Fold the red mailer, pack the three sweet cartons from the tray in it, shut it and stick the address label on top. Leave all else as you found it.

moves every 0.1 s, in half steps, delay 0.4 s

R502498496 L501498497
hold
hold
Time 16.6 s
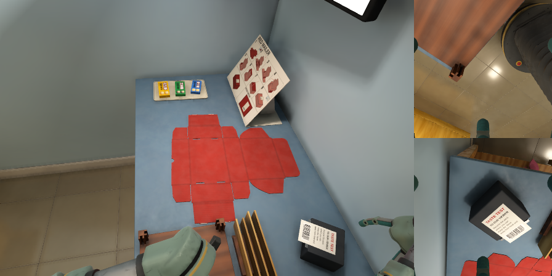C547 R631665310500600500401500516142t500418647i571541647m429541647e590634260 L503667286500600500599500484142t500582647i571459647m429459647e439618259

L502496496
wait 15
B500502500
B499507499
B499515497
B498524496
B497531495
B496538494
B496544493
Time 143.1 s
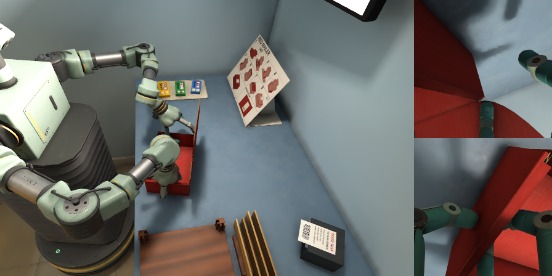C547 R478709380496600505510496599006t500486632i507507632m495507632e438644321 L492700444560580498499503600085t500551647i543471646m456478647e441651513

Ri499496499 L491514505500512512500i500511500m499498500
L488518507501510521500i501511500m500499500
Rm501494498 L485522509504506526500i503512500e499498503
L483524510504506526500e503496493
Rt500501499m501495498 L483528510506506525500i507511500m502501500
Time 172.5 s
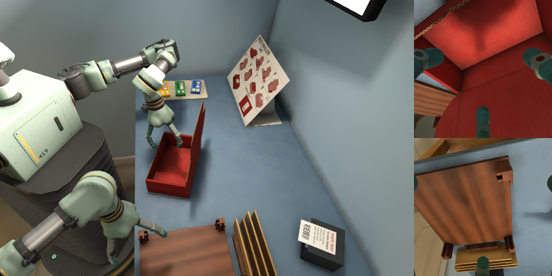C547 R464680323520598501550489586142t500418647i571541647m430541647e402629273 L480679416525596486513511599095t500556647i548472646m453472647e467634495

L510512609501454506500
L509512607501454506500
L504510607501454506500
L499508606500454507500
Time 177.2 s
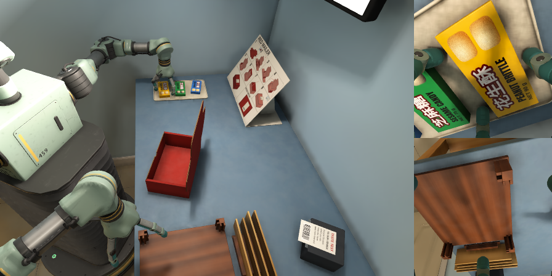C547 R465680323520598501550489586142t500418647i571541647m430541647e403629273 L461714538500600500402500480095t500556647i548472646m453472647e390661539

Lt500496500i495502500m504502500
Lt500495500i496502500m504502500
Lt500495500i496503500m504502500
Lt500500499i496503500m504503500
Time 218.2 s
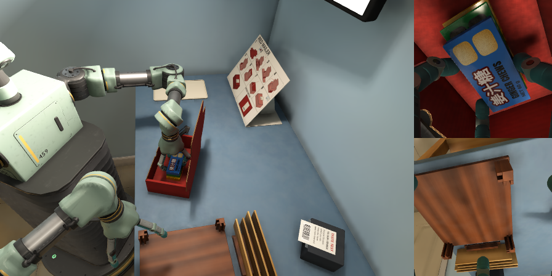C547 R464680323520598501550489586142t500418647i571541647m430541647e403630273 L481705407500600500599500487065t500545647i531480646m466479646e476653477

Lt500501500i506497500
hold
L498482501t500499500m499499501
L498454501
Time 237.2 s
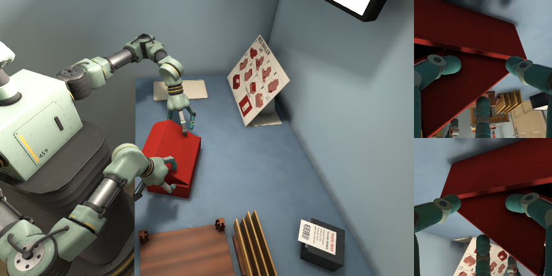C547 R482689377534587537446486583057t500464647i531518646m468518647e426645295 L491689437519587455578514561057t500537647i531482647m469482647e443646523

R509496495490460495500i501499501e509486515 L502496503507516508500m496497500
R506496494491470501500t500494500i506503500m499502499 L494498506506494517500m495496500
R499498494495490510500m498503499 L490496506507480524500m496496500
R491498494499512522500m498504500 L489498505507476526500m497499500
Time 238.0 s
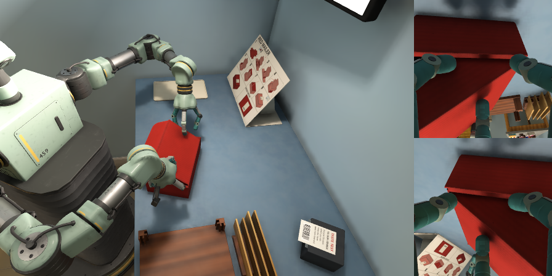C547 R484689376520590538422491562064t500459647i535521646m466519646e428641298 L493689438503591459587518546067t500541647i535479646m464478646e449643518

R485498495502530529500 L490496503506486529500
R487498494502526529500t500495500i505503500m496504500 L491494501505494532500i504498500
R488498496503516531500m495503500 L490494499505498532500
R489496497503508531500 L490492499504498530500t500506500i506497500m495496500
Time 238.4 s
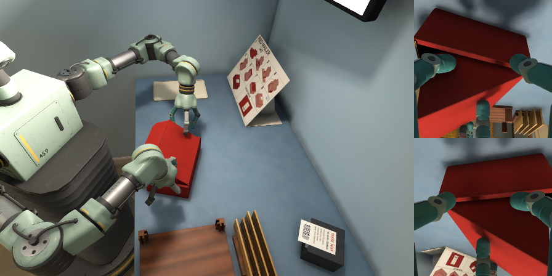C547 R482689375512592537434479572068t500458647i536521646m464522646e429640300 L492689439495593462577527557068t500542647i536479646m463479646e451643516

R491494501505504532500t500498500m497502500 L490492499505498527500
R489492502504502530500t500493500i505503500m493504500 L488494500505496523500m495496501
R489494502503502528500t500494500i505503500m493504500 L487494498505496523500m498499500
R488494500501502525500 L487494498505496520500t500506500i505497500m495497500
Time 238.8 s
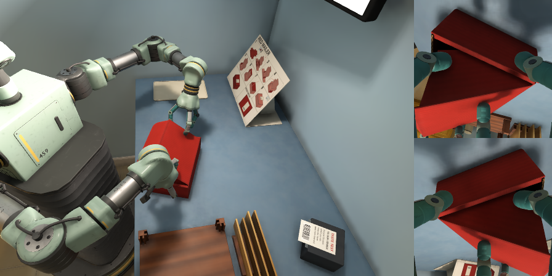C547 R480689374498592538451466580078t500454647i540523646m459525646e431640303 L490688440478591466567540562080t500548647i541476646m458477646e455642512

R488494500502504522500m500499500 L489492497505498520500i505497500m495496500
R489492502503504520500t500494500i506503500m497500500 L489492497504500518500
R489492502503502520500 L489492497503500517500m497497500
R489494502503500520500m498501500 L489494497503500517500t500506500i505497500m496497500
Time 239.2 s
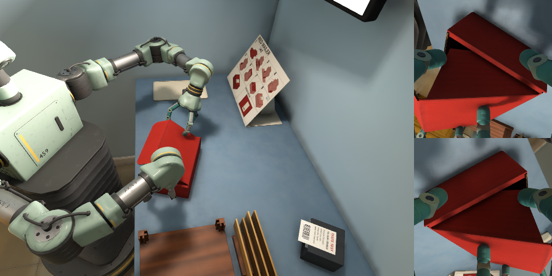C547 R479688375485590540458457580089t500448647i544526646m453529646e432639306 L488687440467588467560547565090t500553647i546474646m453474646e457642509

R489494502503500520500 L489494497502500515500i505497500m495497500
R489494502501500518500t500494500i505503500m496504500 L491494496502500515500m496497500
R489494505502500515500t500494500i505503500m495505500 L490494495501502513500m497498500
R490494506502500515500m495505500 L489494493501500513500t500504500i504498500m495497500
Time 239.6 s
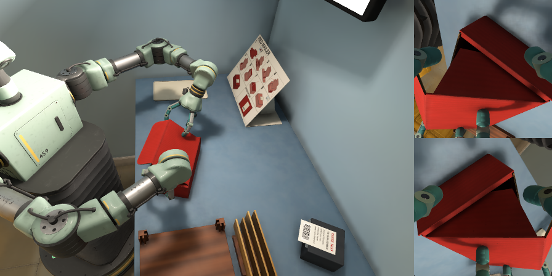C547 R477687375473587542466450580100t500443647i550529646m449528646e434639310 L486686440457585469554552567103t500559647i551471647m447470646e460641506

R491494505503500512500m496503500 L487492494503498510500t500506500i506497500m494496500
R491494505501500513500t500496500i504502500m497502500 L486492492504496507500m494496500
R488492507499502510500t500494500i505503500m496502500 L485492490505494504500
R486492508498504508500 L480492486505490501500t500503500i503498500m496497500
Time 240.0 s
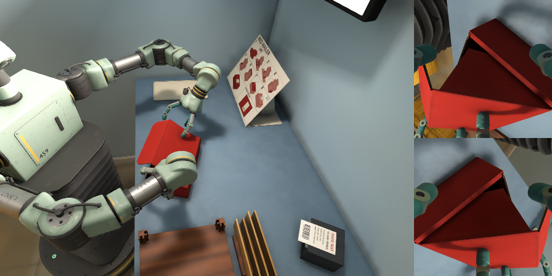C547 R475686376465583544471446579111t500437647i554531646m444533646e436639313 L485685439450581470549556567114t500564647i555468647m442467647e462641504

R485492509497506507500 L472492477509482492500m500500499
R485494514495510503500t500497500i503502500m497502500 L467494473510474485500m502501500
R480494524489518493500 L469498472502468485500m503502500
R476496533487526487500 L473504479495466489500m503501501
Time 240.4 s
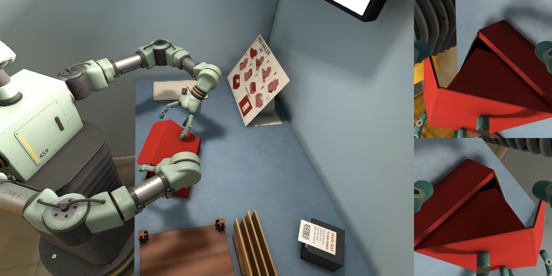C547 R475685377460580544475444579120t500432647i558533647m440535646e437639316 L483685438448580470546556569125t500569647i560466647m436463647e462641504

R475500532493532485500m499501501 L478508483490466492500
R479504527503534489500 L483508487490470495500m503500501
R483508518508534490500m501500501 L488506491
R487508513509530492500m502499501
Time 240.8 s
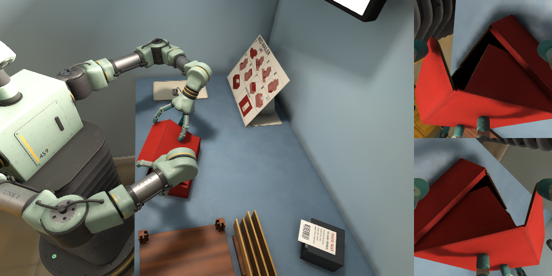C547 R472685380463582544481448583127t500429647i561535647m437536646e436639315 L479684434459584466538550578128t500572647i562464647m436464646e459642507

R491506508m502499500 L495500496500498500500m502501501
R496502505503510498500m503498500
L497498499500500500500
hold
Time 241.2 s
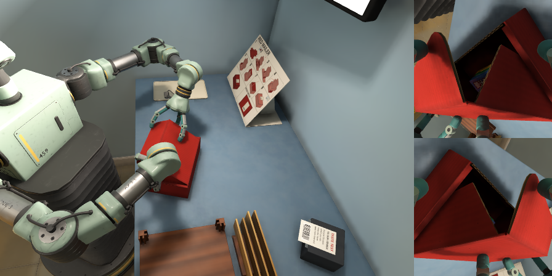C547 R470686385480584551496448585129t500428647i562536647m436537647e432644305 L477686432468583455527553580128t500572647i562464647m438464646e453645514

hold
R498506497508508498500m501498501 L499506498492492498500m502502500
R499516498515518493500 L501516497485482498500
R502520508510528489500 L500520488489472493500
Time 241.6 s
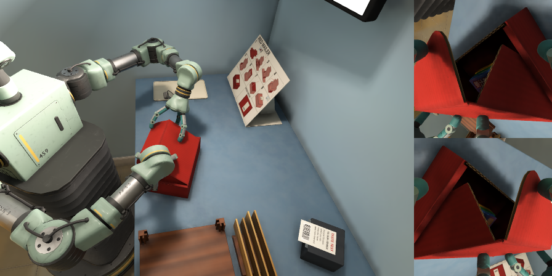C547 R470686386484583553499446584127t500428647i562536647m438537646e431646304 L477686432468583455527554580128t500572647i562464647m438464647e453645514

R505518520499534487500m502497500 L500518477498466489500
R509512530488536488500 L501512467510464485500
R512512530481536493500m501498500 L503510466515464486500
R512510523481536495500 L504508472519464489500
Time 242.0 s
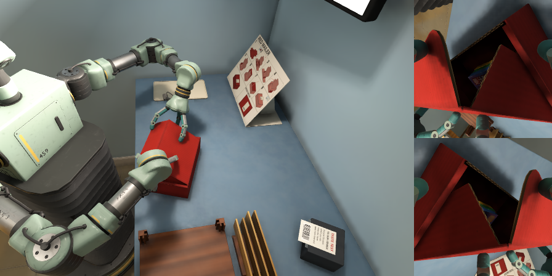C547 R470688386491581558504442581128t500428647i562536646m438537647e429651300 L477688431473581447521558579127t500572647i562464647m439464646e450647517

R513510513480536498500 L506508480518466491500t500499500
R512508504481534500500m500499500 L510508485516466495500i499500500m499500500
R511508503485532502500 L510508489515468498500t500496500
R512508500488532503500i497500501m499501500 L512508493513468502500t500495501i498500500m499499500
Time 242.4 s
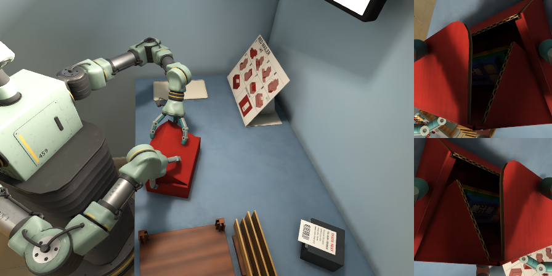C547 R472691390505585553517447583127t500428647i563536646m439535647e430650301 L478690427489585449510552585128t500573646i563464647m439465646e449647518

R511506498491530505500t500503501 L511506495509470504500t500494501
R508504498494522506500 L507504496507478503500
Ri497501501 Lt500494502
R500500500500504500500t500504501 Lt500493502i497499501
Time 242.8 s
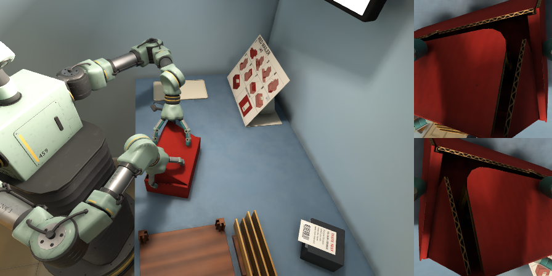C547 R475693391515590540535457583128t500427646i564535646m439535647e433645306 L481692425502591458492542590129t500575645i563464646m439465647e453646514

R497498499i497501501
Lt500493502i497499501
Ri496501500 Lt500493502i497499501
Lt500492502
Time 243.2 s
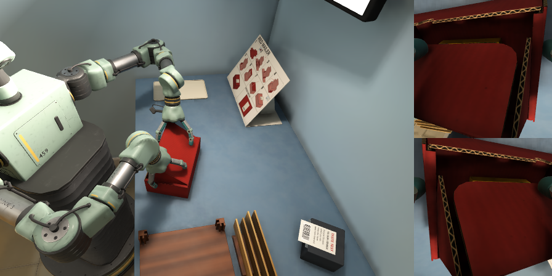C547 R477693391516592536544460581128t500427647i563535647m438535647e433644308 L482693425504592461483539590129t500574646i563465646m438464647e454646513

R497500499498500497500t500504501i496499501m504498501 L495502496501500497500t500494501i495501501m504502501
R492506502488498491500t500515502i483490503m519490503 L491508496507504489500t500485502i482510502m518510502
R488510503483494487500t500528501i466480501m535480500 L486512497511508484500t500472502i466520500m533519500
R482512501485486490500t500539498i453473494m548473493 L483514499510516485500t500459499i453528494m548528493
R482512501493478497500t500533499i472485497m539476495 L482512501506522494500t500460498i466519494m545527492
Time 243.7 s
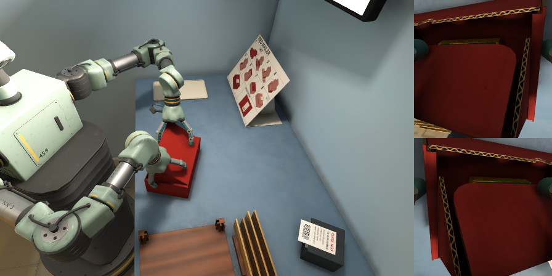C547 R477693391517592536544460581127t500428647i562536647m438535647e433644308 L482693426504592461483539591128t500573646i562464647m438464647e454646513

R482510501500474504500t500528498i493499498m532479494 L484512500500526504500t500458495i479510493m544528487
R485510502505472511500t500522499i511510502m527480497 L487512498498528513500t500467496i502495500m535525492
R485510502507470515500t499515500i520515502m520485499 L486512497497528518500t499477498i515486502m526520496
R485512502506470522500t499507500i509507501m513492500 L486514497500530523500t500489500i500497500m517508500
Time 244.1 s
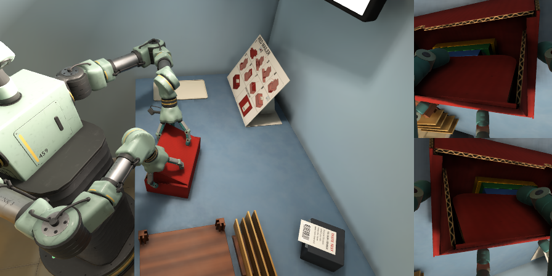C547 R475695390522593528538465586092t500436647i532516647m447531648e434641309 L481694426511594466491535593092t500566647i532484647m448470648e454645513

R487516501504468530500t500500501i492495499m504501501 L488516496505532532500t500500501i492503499m504500501e530498472
R488516500502470534500t500497500i486490498m501503501 L491516496509530534500t500504501i487506498m500496501e538496463
R491516501501478528500t500495500i488493498m502506502 L492516495509522530500t500506501i489504498m500496502e534498468
R494518501 Lt500505500i492502497m503498502e521504478
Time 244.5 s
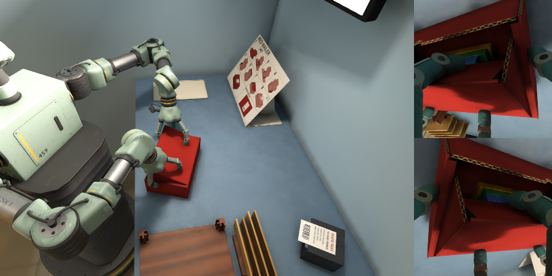C547 R474695390516594532526465590099t500440647i543524649m442526647e433642308 L480695428505594465503535594092t500559647i539483647m446473647e453646514

Rt500499500m508499503 Lm508501503
R493506497t500503500i493497498m512497504 L498506504t500500499i492502498m512503504
R491486485t500505500i492496498m516496504 L499484517t500497500i491502498m516504505
R488458470t500506500i491496498m518495505 L500458531t500495500i490503497m519505505
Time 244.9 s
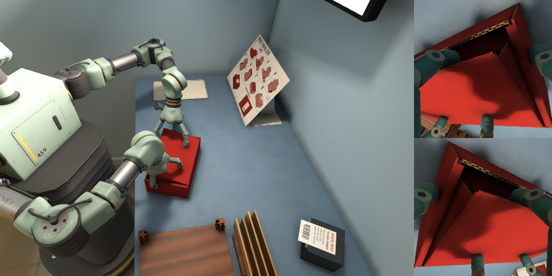C547 R472695389501594534518466592105t500437647i538519648m431532644e434642310 L478695428491594468512533594103t500564648i537485648m433468645e456645511

R488426458i491496498m520494505 L502424541t500494500i489504496m520508505
R488414458t500502500i492496498m517492504 L501414539t500495500i488505496m517509503
R490434471i494497498m512494502 L498434527m512508502
Rm506496501 Li493504498
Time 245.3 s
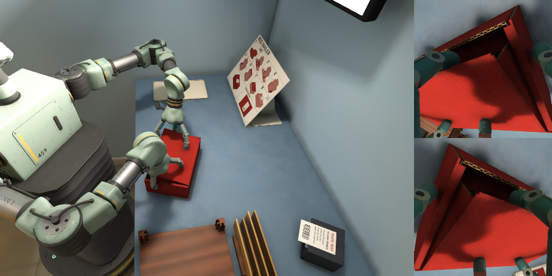C547 R472695389499594534518467593102t500440647i536519647m432536645e434640309 L479694429488594468512533594103t500564647i536484647m434463645e456644511

Ri497498500m496501499 Li496503499m502503500
Ri499499500m493501498 Li497502500m499501500
Ri499499501 L499498498m498500500
Ri500500501m498500499 Li498501500m496499500
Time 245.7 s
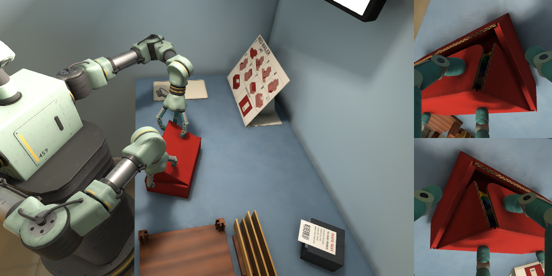C547 R470683383496594534518468593082t500443647i529515645m451529649e432633306 L479683435485594470512532594080t500558647i527487644m452471649e454640513

Ri500500501m502499500 Li499501500m495499499
Ri501500501m505497500 Lm494498499
Ri501501500 Li500500501m496498499
Ri501501500 Li501500501m500500499
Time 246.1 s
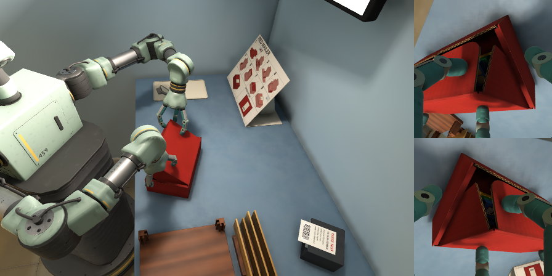C547 R470682382495594534518468593085t500443647i529515646m446529648e432633306 L479682435484594470512532594080t500558647i526488644m451472649e454640513

Ri501501500 Li501500501m503501499
Ri501501500 Lm505502499
Ri501501500 Li501500500m504502499
Ri501501500 Lm502502500
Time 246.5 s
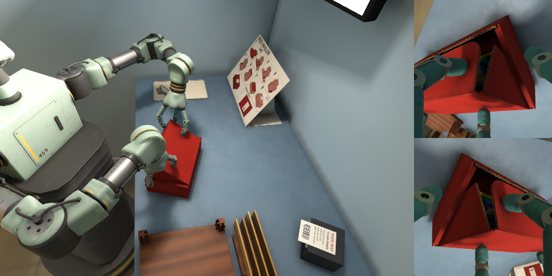C547 R470682382495594534518468593083t500443647i530515647m449527648e432633306 L479682435484594470512532594084t500558647i527488644m446470649e454640513

Li501499500m501501500
hold
hold
hold
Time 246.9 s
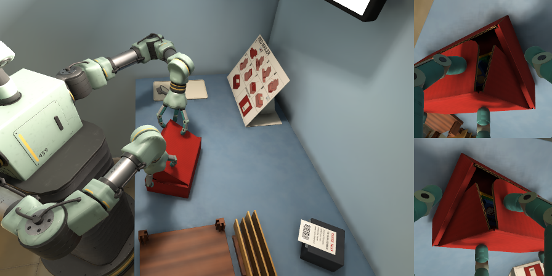C547 R470683382495594534518468593083t500443647i532516647m450527648e432633306 L479682435484594470512532594082t500558647i529488645m450472647e454640513

hold
Li499499500
hold
hold
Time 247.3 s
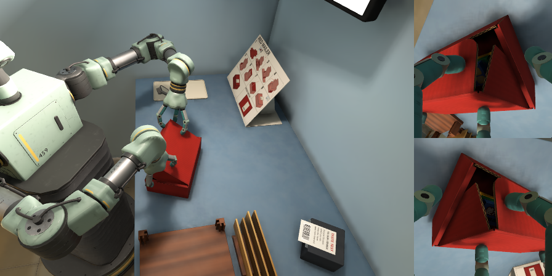C547 R470683382495594534518468593084t500443647i532516646m450527648e432633306 L479682435484594470512532594082t500558647i530486645m451473647e454640513

hold
hold
Ri499500500
hold
hold
hold
hold
hold
Ri498500499 Li498499500
hold
hold
Ri499500500
hold
hold
hold
hold
hold
hold
Ri499500501
hold
hold
Li499500500
hold
hold
hold
Ri500500499
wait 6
Ri499500500
hold
hold
hold
R499502503501502497500 L497502495499498498500i498501499m501500500
R500506507501504497500t500491500i512508501m492505500 L499506491498496497500t500508500i513491501m492495500
R501510509502506496500t500487500i526517500m489508500 L497510488497494495500t500513500i528480501m488492500
R500512512502506496500t500488499i536524497m489508499 L499512487495494496500i539472498
R500512512503506493500t500493499i523515498 L497512488495494496500i529480497m493495499
R500510512503506493500i509505499 L497512488495496496500t500502499i511493499
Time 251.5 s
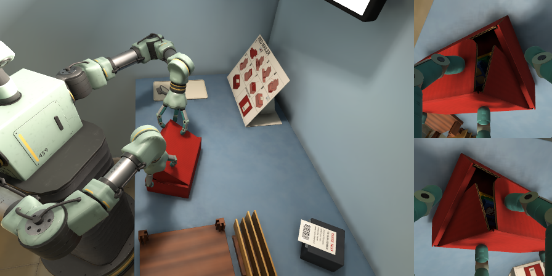C547 R471683383495594534518468593084t500443647i532516646m450527648e432633306 L479682435484594470512532594082t500558647i530487645m451473647e454640513

R499510510503506493500i499499500 L497510488497496495500i499501501
R501510509504506495500i497498501 L497510488497494495500i495503502
R501512509502506496500 L499510487497494495500
R502512511502506496500 L499510487495494496500
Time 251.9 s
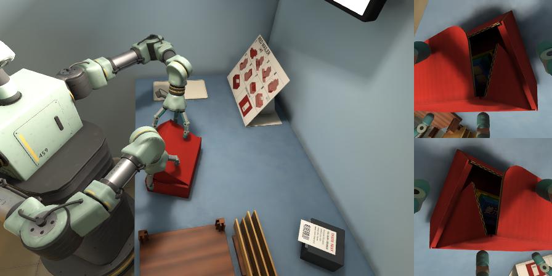C547 R471685385499594535520466592126t500430647i564537646m439534647e432635306 L479685433487594467510534594127t500571647i564462646m440465648e454641513

R500512512501506495500 L499512487495494496500i499501500
R500512512503506493500 L497512488495494496500
R500512512503506493500 L497512488498494497500i499501500
R502512511504508495500i499500500 L496512486495494496500
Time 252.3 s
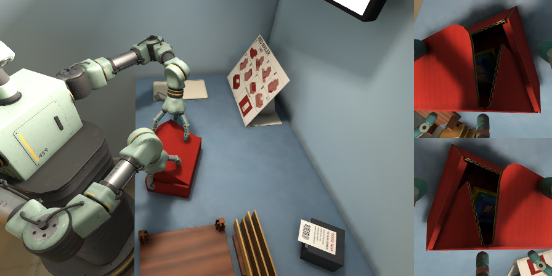C547 R472687387503593537523464590127t500428646i563536646m438535647e432638306 L479687431491593465508536593128t500571646i563463647m438464647e453643514

R505514516509514495500m501501499 L500514481491486496500
R509516518511522495500 L504516479487476498500
R514516512506532499500i498500501m501501500 L510514482494466501500
R516512504498538504500 L513510487504464502500
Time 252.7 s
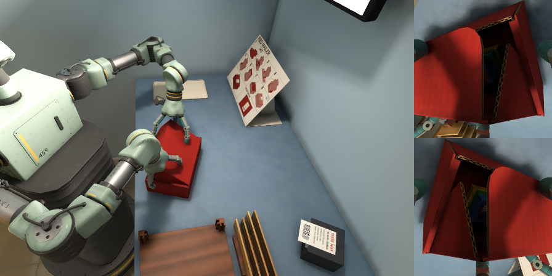C547 R473689389507592538524462589128t500428646i563536646m437535647e432640306 L480689429494592462505538592128t500571646i563464646m438464647e453644514

R512506500495528503500m500499501 L511506491507472503500i498499501m501501500
R506502499497516502500
Ri498501500 Lt500496502m500501500
Rt500503501
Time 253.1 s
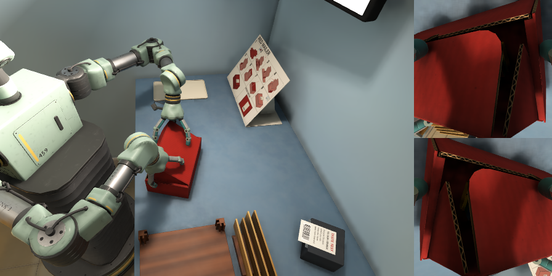C547 R475692391514590541533457584128t500428646i562536646m438537646e433644306 L481692426500590457495543590129t500573646i563465646m438463647e452646515

Lt500495502i497499500
R497500499t500504501m500499500 L498500497499500498500t500494502
R496510500498500492500 L495510496499500491500t500495501m502501500
R492518502494498487500t500504501m501498500 L493518497501502486500t500493501i494503501m507504501e494502506
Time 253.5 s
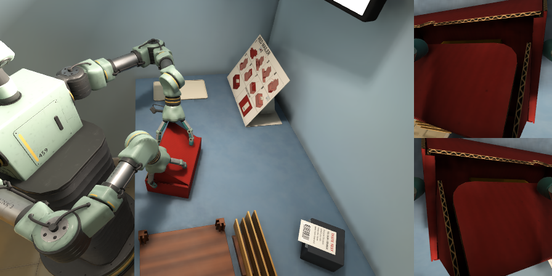C547 R476693391517592536544460580129t500426646i562535647m438537647e433643308 L482693426504592461484540590130t500575646i563465647m438464647e454646513

R490520503492490491500i499501500 L488520496503510489500t500490502i490506502m511506502
R490516506493480500500t500504501 L487516494508520498500t500492502i493505502m508505502
R488510507495472510500t500504501 L487512494507530508500t500494502i496502502m506503502
R487508506498468515500i501500500 L484510493507534515500t500497501i500498500m505501502
